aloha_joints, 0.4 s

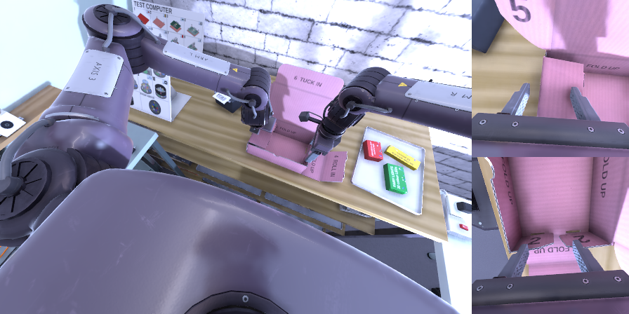R joints 104 26 -117 94 -67 10 68, 496 -113 84, 1 1 -100, 100 0 1, 71. L joints 96 33 -110 111 -65 -31 164, 523 104 92, 52 0 -86, 0 -100 0, 65. Torso joints 759. Base. Head 24 62. Camera 110 26 601, 42 19 -89, 41 -91 0
[1.676, 0.582, -1.916, 1.933, -1.132, -0.545, 2.866, 0.59, 1.815, 0.449, -2.049, 1.649, -1.173, 0.179, 1.185, 0.64, 0.759, 0.000, 0.000, 0.000, 0.423, 1.090]

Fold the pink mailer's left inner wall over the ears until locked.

[1.652, 0.567, -1.924, 1.909, -1.110, -0.560, 2.853, 0.36, 1.796, 0.442, -2.062, 1.628, -1.163, 0.178, 1.171, 0.65, 0.758, 0.000, 0.000, 0.000, 0.423, 1.090]
